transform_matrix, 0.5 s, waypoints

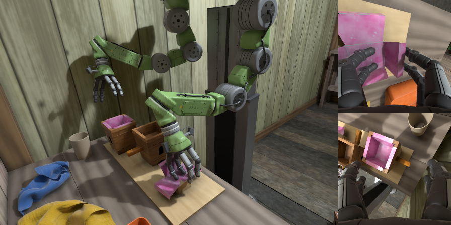R 458 -309 241, 22 37 -90, 29 -91 -30, 126, tips 18 -74 147, 18 74 147, -18 74 147, -18 -74 147. L 476 209 82, 1 43 -90, 1 90 43, 53, tips 19 23 147, 18 -46 145, -18 -45 145, -18 22 148. Base. Camera 849 569 542, -60 -69 -41, -73 68 -8
right matrix: 0.931 0.293 0.219 0.458 0.198 -0.907 0.372 -0.309 0.308 -0.303 -0.902 0.241; gripper: 0.126; thumb: 0.018 -0.074 0.147; index: 0.018 0.074 0.147; middle: -0.018 0.074 0.147; ring: -0.018 -0.074 0.147
left matrix: -1.000 0.009 0.013 0.476 0.013 0.903 0.429 0.209 -0.008 0.430 -0.903 0.082; gripper: 0.053; thumb: 0.019 0.023 0.147; index: 0.018 -0.046 0.145; middle: -0.018 -0.045 0.145; ring: -0.018 0.022 0.148
base: 0.000 0.000 0.000

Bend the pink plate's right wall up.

right matrix: 0.931 0.293 0.219 0.459 0.198 -0.907 0.371 -0.308 0.307 -0.302 -0.902 0.241
left matrix: -1.000 0.010 0.008 0.475 0.012 0.887 0.462 0.213 -0.003 0.462 -0.887 0.075; gripper: 0.050; thumb: 0.019 0.019 0.147; index: 0.018 -0.048 0.146; middle: -0.018 -0.047 0.146; ring: -0.018 0.013 0.146
